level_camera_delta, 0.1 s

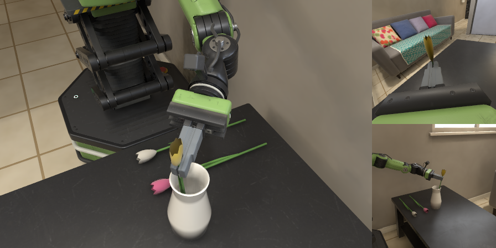R -11 384 275, -32 23 -92, -94 -1 33, 1. Camera 1079, -1 73 69, 100 1 0

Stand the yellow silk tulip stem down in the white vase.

R500499499500500500540
